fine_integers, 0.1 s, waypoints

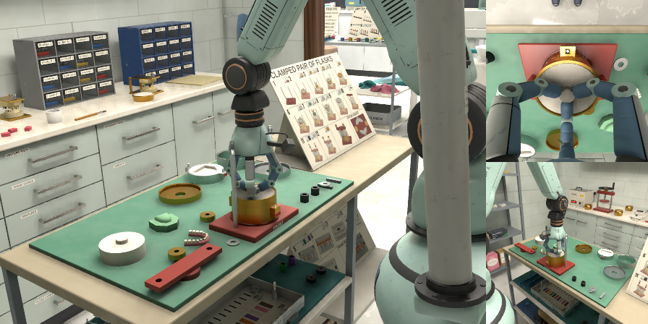R 370 10 77, -3 -1 -100, 49 87 -2, 18, tips 0 -17 131, 15 9 131, -14 8 131. Base. Camera -246 839 499, 58 -75 -32, -80 -60 -4
36988,962,7699,-7956,-30149,177,1778,0,-1701,13133,1472,885,13136,-1433,816,13106,0,0,0

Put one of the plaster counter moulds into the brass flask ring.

36997,987,7430,-7956,-30157,176,342,0,-1653,13078,1363,792,13025,-1339,766,13068,-31,2,-1
